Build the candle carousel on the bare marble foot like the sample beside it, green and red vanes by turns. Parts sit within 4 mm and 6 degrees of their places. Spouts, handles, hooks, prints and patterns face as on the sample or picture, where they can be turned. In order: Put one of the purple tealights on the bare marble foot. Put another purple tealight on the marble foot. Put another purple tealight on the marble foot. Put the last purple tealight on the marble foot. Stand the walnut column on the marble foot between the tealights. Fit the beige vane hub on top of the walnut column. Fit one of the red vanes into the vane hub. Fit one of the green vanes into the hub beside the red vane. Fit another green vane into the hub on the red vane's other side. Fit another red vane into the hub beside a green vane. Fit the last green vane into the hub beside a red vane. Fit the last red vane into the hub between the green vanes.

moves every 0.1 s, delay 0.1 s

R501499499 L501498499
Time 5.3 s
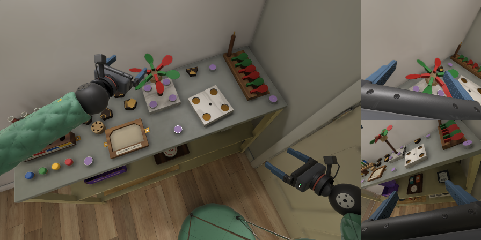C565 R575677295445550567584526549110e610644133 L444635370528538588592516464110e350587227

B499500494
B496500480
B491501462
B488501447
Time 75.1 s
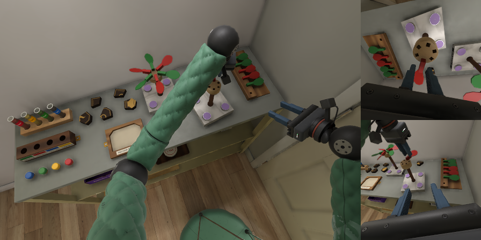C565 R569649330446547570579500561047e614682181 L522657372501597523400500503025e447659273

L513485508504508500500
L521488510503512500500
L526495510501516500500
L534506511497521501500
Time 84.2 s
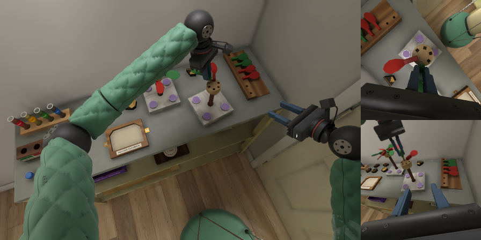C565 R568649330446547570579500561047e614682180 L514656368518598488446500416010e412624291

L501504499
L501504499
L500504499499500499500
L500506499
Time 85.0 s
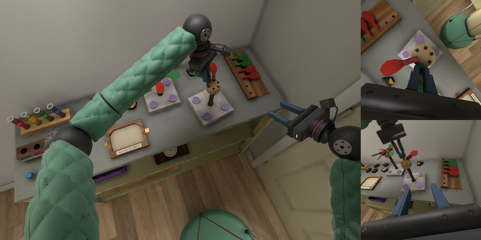C565 R568649330446547570579500561047e614682181 L514659368520597487446500416010e413626290

L502512497
L502512496
L502512496
L502512496
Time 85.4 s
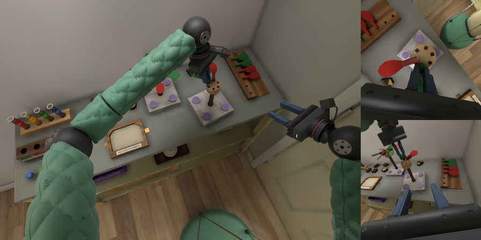C565 R568649330446547570579500561047e614682181 L514661368521597487446501416010e413627289

R501499499 L501498499500500500500
L501498499500500501500
hold
hold
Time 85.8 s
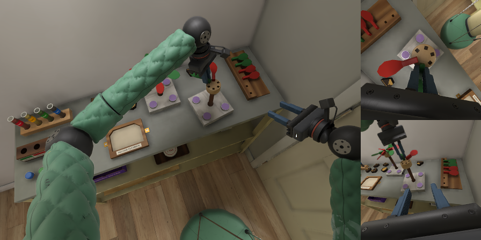C565 R568649330446547570579500561047e614682181 L514661368520597487446500416010e413627289

hold
hold
hold
hold
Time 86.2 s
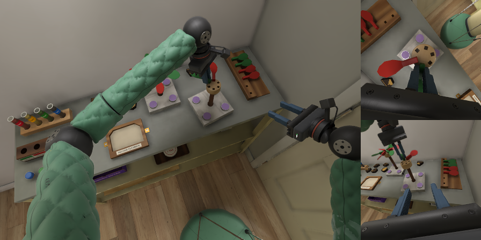C565 R568649330446547570579500561047e614682180 L514661368520597488446500416010e413627289

L501499499499500500515
hold
hold
hold
hold
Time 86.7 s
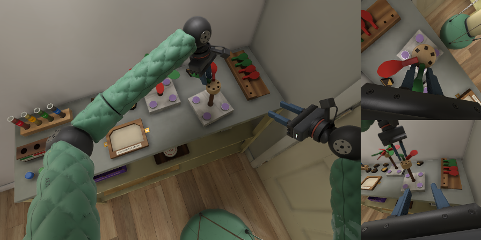C565 R568649330446547570579500561047e614682180 L514661368520597487446500416025e413627289

hold
L501492499
L501485499500501500500
L502484500501503500500
L502487502501506501500
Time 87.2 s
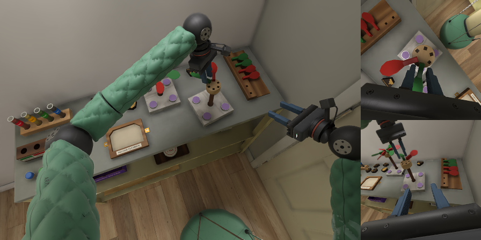C565 R568649330446547570579500561047e614682180 L514658368520597487445500416025e413626290

L505486505501511501500
L508484509501517501500
L513485514501524502500
L517485520502530502500
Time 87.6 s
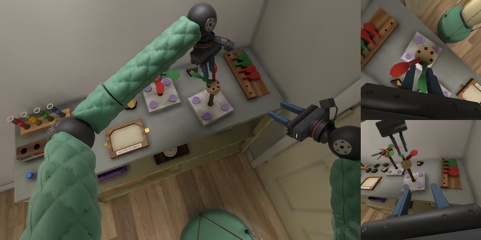C565 R568649330446547570580500561047e614682180 L516653371516597484430500429025e415622294

L523491525503533502500
L526499529503534502500
L531509533503534501500
L534518536503535501500e549481529
